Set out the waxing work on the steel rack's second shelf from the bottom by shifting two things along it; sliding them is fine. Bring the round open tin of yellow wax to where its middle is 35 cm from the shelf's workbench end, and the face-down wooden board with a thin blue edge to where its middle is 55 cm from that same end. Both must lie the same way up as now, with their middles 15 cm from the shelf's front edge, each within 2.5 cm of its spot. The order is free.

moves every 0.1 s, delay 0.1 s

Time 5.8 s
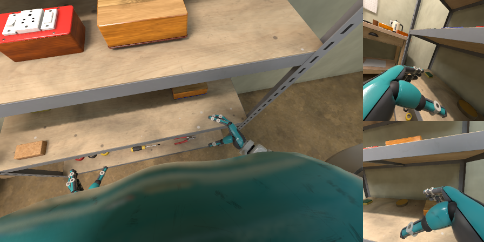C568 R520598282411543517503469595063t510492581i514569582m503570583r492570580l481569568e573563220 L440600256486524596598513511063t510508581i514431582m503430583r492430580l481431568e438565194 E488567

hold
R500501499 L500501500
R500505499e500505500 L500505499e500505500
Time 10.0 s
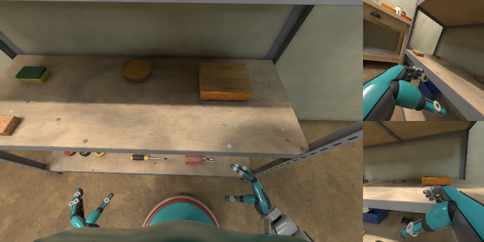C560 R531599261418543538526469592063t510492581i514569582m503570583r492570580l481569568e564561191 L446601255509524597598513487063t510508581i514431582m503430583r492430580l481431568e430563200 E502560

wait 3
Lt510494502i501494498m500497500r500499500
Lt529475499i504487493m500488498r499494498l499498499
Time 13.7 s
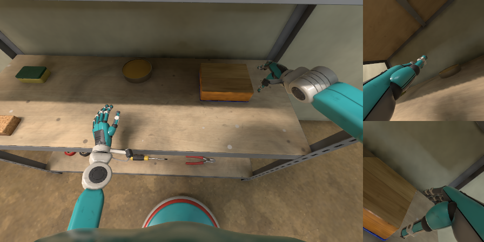C560 R563585338481592535513467594063t510492581i514569582m503570583r492570580l481569568e581548255 L452596305516558580533573440012t545442557i520423577m504418582r487423578l472435567e453582213 E502560

R509506520499501492500 L507499529493507516500e521507536
R504504510500501495500 L507500529493507516500e507504535
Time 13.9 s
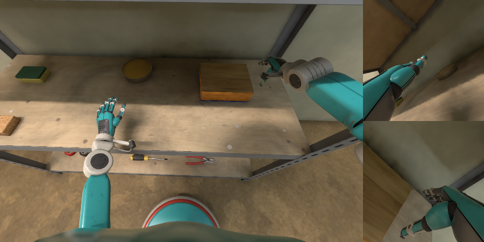C560 R566586344488593533511468594063t510492581i514569582m503570583r492570580l481569568e576547262 L453596311513564576521573435012t545442557i520423577m504418582r487423578l472435567e460584219 E502560

R501501503 L507500530493506516500e499501534
R499499499500500499500 L508499530493506516500e497499534
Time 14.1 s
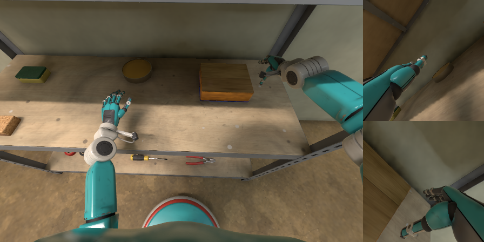C561 R568587346491594533510468594063t510492581i514569582m503570583r492570580l481569568e573548265 L455596320507570571506571429012t545442557i520423577m504418582r487423578l472435567e462585230 E502560

L508499529493506516500e496497534
L508499528493505516500e495496533
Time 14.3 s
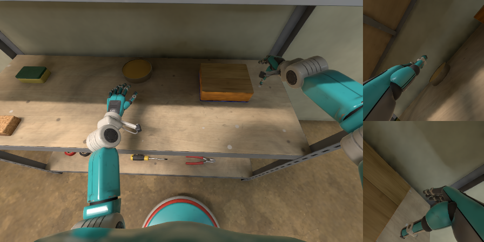C561 R567587346491594533510468594063t510492581i514569582m503570583r492570580l481569568e573548265 L457597326502574567495567426012t545442557i520423577m504418582r487423578l472435567e461585237 E502560

L509498528492505516500e494493533
L509498527492505516500e493490534
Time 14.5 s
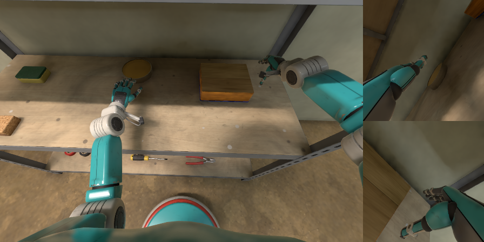C561 R568587346491594533510468594063t510492581i514569582m503570583r492570580l481569568e573547265 L459596332495578562484561422012t545442557i520423577m504418582r487423578l472435567e460584244 E502560

L509498526493505516500e493488533
L509498525493505516500e493486533
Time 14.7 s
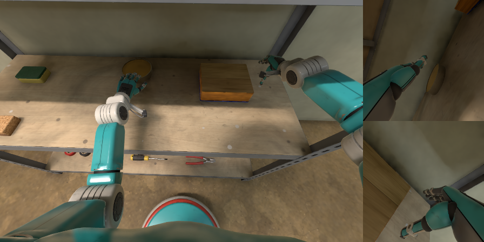C561 R568587346491594533510468594063t510492581i514569582m503570583r492570580l481569568e573548265 L461596338487580558474554420012t545442557i520423577m504418582r487423578l472435567e458581250 E502560

L509497524492505516500e494483533
L509496522492505516500e495480533
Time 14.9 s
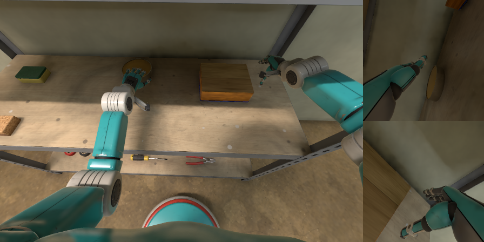C561 R568587346491594533510468594063t510492581i514569582m503570583r492570580l481569568e573547265 L462596343479582554465545418012t545442557i520423577m504418582r487423578l472435567e457578257 E502560

L509496521492505515500e499477532
L509496519492504515500e505476530
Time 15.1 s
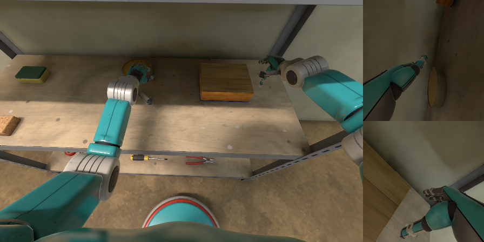C561 R568587346491594533510468594063t510492581i514569582m503570583r492570580l481569568e573547265 L464596347473582551459538417012t545442557i520423577m504418582r487423578l472435567e456576260 E502560

L508496516493504514500
L507497511495504511500
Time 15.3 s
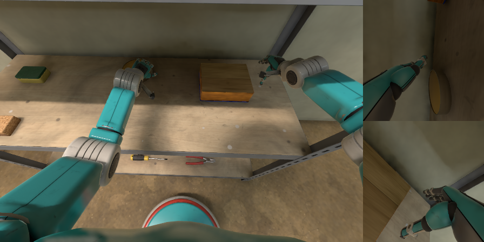C561 R568587346491594533510468594063t510492581i514569582m503570583r492570580l481569568e573547264 L466595352464581546451526417012t545442557i520423577m504418582r487423578l472435567e458569269 E502560

L504498506496503508500
L502498502
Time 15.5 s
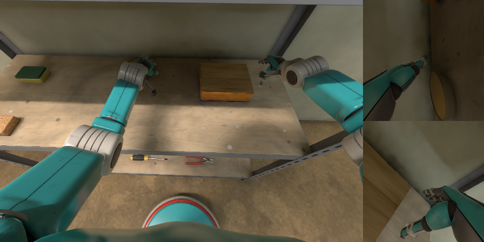C561 R568587346491594533510468594063t510492581i514569582m503570583r492570580l481569568e573547264 L467595354461580545448521417012t545442557i520423577m504418582r487423578l472435567e459567270 E502560

L501498499499500501500
hold
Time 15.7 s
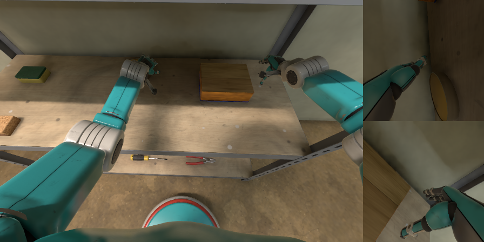C561 R568587346491594533510468594063t510492581i514569582m503570583r492570580l481569568e573547264 L467594354459580544447519417012t545442557i520423577m504418582r487423578l472435567e460565272 E502560

L499499498
hold
hold
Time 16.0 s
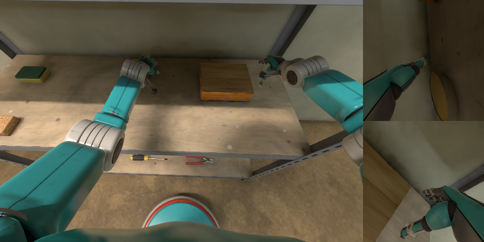C561 R568587346491594533510468594063t510492581i514569582m503570583r492570580l481569568e573547264 L467594354459580544447519417012t545442557i520423577m504418582r487423578l472435567e460565272 E502560

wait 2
L499498496
hold
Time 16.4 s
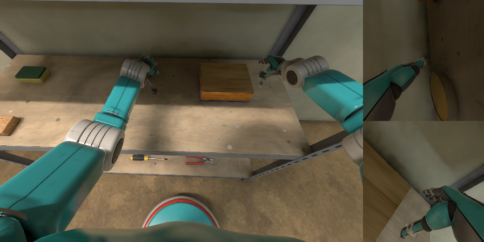C561 R568587346491594533510468594063t510492581i514569582m503570583r492570580l481569568e573547264 L467594354459580544447519417012t545442557i520423577m504418582r487423578l472435567e460565272 E502560

L499498497
hold
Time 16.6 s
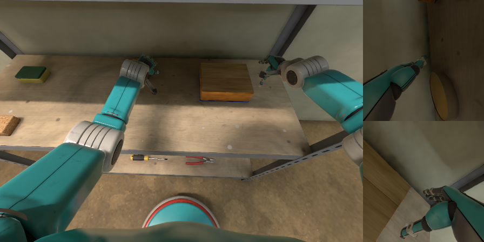C561 R568587346491594533510468594063t510492581i514569582m503570583r492570580l481569568e573547264 L467594354459580544448519417012t545442557i520423577m504418582r487423578l472435567e460566272 E502560

hold
L499498498
R498498498e500500502 Le500502502
R498497498e503503502 Le499508502
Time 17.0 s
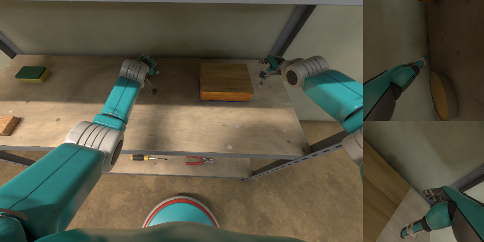C561 R567587345491594533510468594063t510492581i514569582m503570583r492570580l481569568e573547264 L467594354459580544448519417012t545442557i520423577m504418582r487423578l472435567e459566272 E502560

Re504507501 L500498498e498513503
Re505510500 Le498515503
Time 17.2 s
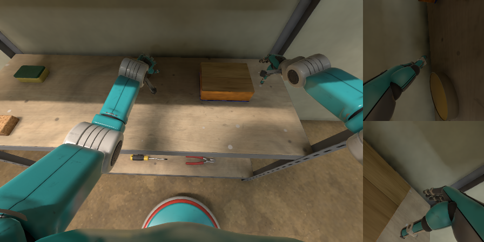C561 R567584345491594533510468594063t510492581i514569582m503570583r492570580l481569568e575546264 L467592353459580544448519417012t545442557i520423577m504418582r487423578l472435567e459567271 E502560

Re505511500 Le498517504
Re505512501 Le498518505
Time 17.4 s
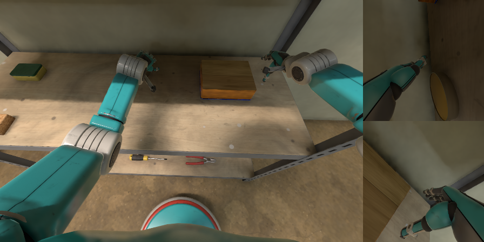C561 R567581344491594533510468594063t510492581i514569582m503570583r492570580l481569568e576545262 L467588352459580544448519417012t545442557i520423577m504418582r487423578l472435567e458568271 E502560

R499498498e505513501 Le498517506
R499499498e504512502 Le499515506
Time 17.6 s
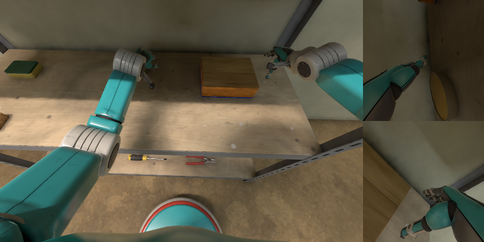C561 R567577343491594533510468594063t510492581i514569582m503570583r492570580l481569568e577543261 L467585351459580544447518417012t545442557i520423577m504418582r487423578l472435567e458566270 E502560

Re502511502 L499499498e500513505
Re501509503 L499500498e500510505
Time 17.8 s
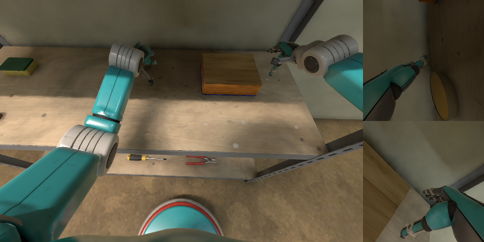C561 R567572341491594533510468594063t510492581i514569582m503570583r492570580l481569568e579541260 L467579350459580544448519417012t545442557i520423577m504418582r487423578l472435567e457567270 E502560

R499500498 L499500499e500507504
L499500499
